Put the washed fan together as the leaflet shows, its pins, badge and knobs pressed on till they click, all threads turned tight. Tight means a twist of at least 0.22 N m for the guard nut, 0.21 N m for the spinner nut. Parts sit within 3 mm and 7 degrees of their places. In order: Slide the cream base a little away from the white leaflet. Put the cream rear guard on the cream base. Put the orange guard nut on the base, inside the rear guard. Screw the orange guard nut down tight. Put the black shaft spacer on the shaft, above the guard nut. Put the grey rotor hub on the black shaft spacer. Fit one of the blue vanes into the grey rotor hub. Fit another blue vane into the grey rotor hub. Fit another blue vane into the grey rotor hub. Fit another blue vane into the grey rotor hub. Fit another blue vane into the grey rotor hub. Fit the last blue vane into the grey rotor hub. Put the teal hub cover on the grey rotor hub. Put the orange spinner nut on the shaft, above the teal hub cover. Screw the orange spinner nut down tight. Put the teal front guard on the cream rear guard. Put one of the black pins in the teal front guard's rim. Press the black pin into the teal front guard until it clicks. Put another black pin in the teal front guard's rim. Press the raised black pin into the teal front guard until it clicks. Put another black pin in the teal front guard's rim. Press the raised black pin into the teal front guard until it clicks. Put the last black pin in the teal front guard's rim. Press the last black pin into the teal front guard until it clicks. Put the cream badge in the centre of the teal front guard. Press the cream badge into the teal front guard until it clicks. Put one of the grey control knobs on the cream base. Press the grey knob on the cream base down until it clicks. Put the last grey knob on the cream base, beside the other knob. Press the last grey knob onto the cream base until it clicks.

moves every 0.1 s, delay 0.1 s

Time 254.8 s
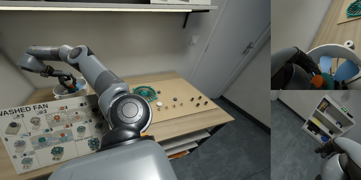C540 R609571188499600500597501525096t517487622i529606623m506607625r482607621e531531109 L384594378501600500450500413027t519477624i525433624m506434624r487460563e450534337 E576540

L500499501500463500500t499502500i500499500m500497500
L501500501499450500500t500502500i500498500m500497500
L501500500499444500500t500502500
L501500500499443500500
L500500500499443500500e553505519
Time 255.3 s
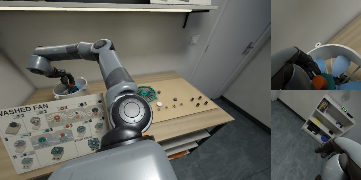C540 R609571188499600500597501525096t517487622i529606623m506607625r482607621e531531109 L384594379501600500536500407032t518479624i526430624m506430624r487460564e473531350 E576540

L500500500499445500500t499496500i500502500m500502500r500500503
L500501500499456501500t499494500i500504500m500505500
L500501501499472501500t499494500i500504500
L499500501499495501500t500499500i500504500m500505500
L500500501499517500500t501496499i500501500m500501500
